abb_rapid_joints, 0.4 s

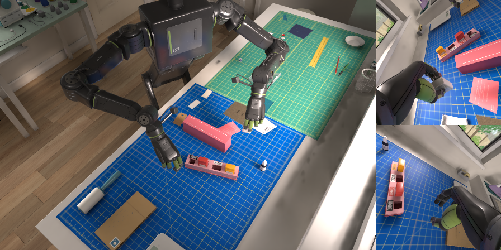R joints 86 63 -98 108 -121 51 -134, 516 -263 138, -1 0 -100, 98 20 -1, 36, tips 15 21 124, 24 72 125, 6 72 125, -10 41 66, -21 39 59. L joints 47 41 -52 111 53 -69 14, 480 111 116, 0 -1 -100, -76 66 -1, 16, tips 15 -31 124, 24 -61 125, 6 -62 125, -10 -40 62, -21 -40 56. Torso joints 405. Base. Camera 1107 -429 1102, -59 24 -77, 43 90 -5
T_ROB_R: MoveAbsJ [86.1,62.7,-98.2,108.2,-121.1,50.8,-134.4], vmax, fine, tool0;
T_ROB_R: g_MoveTo 35.8;
T_ROB_R: Set_thumb [14.6,21.5,124.3];
T_ROB_R: Set_index [24.1,72.4,125.4];
T_ROB_R: Set_middle [6.4,72.2,125.4];
T_ROB_R: Set_ring [-9.8,40.6,66.3];
T_ROB_R: Set_little [-21.1,39.5,59.3];
T_ROB_L: MoveAbsJ [46.6,40.8,-51.7,110.7,53.1,-69.4,14.4], vmax, fine, tool0;
T_ROB_L: g_MoveTo 16.0;
T_ROB_L: Set_thumb [15.2,-30.6,123.9];
T_ROB_L: Set_index [24.1,-61.1,125.4];
T_ROB_L: Set_middle [5.8,-62.2,124.7];
T_ROB_L: Set_ring [-9.6,-40.3,61.7];
T_ROB_L: Set_little [-20.7,-39.8,56.0];
Set_torso [404.6];
Set_base [0.0,0.0,0.0];

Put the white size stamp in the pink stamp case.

T_ROB_R: g_MoveTo 36.1;
T_ROB_R: Set_thumb [14.7,20.7,124.3];
T_ROB_R: Set_index [23.9,72.8,125.4];
T_ROB_R: Set_middle [6.3,73.0,125.4];
T_ROB_R: Set_ring [-9.8,40.6,65.9];
T_ROB_R: Set_little [-20.9,39.5,59.3];
T_ROB_L: MoveAbsJ [54.4,27.5,-54.3,101.5,50.9,-74.2,16.4], vmax, fine, tool0;
T_ROB_L: g_MoveTo 1.6;
T_ROB_L: Set_thumb [17.1,-46.6,118.7];
T_ROB_L: Set_index [22.1,-51.1,122.4];
T_ROB_L: Set_middle [5.5,-55.2,121.8];
T_ROB_L: Set_ring [-9.5,-40.2,57.8];
T_ROB_L: Set_little [-20.7,-39.6,53.0];
Set_base [-0.1,-0.1,0.0];
